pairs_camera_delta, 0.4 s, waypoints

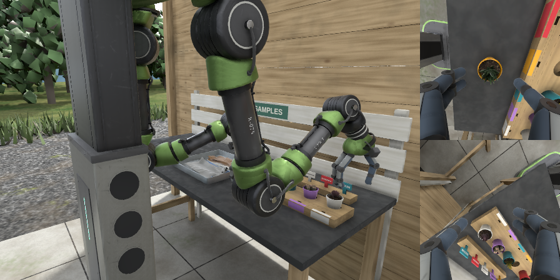R 441 125 831, 1 97 25, -99 4 -13, 79, tips 0 -49 145, 12 48 146, -12 47 147. L 138 146 1074, 1 97 25, 77 -17 62, 83, tips 0 51 145, 12 -50 147, -12 -49 147. Base. Camera 1320, -1 -97 -25

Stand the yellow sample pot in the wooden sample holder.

R: position x=+0 y=+0 z=+0 grip=+1 thumb thumb_x=+0 thumb_y=+0 thumb_z=+0 index index_x=+0 index_y=+0 index_z=+0 middle middle_x=+0 middle_y=+0 middle_z=+0 | L: position x=+1 y=+52 z=+14 rotation rx=+0.0 ry=-0.1 rz=+0.1 grip=+1 thumb thumb_x=+0 thumb_y=+0 thumb_z=+0 index index_x=+0 index_y=+0 index_z=+0 middle middle_x=+0 middle_y=+0 middle_z=+0 | base forward=+0 left=+0 turn_left=+0.0
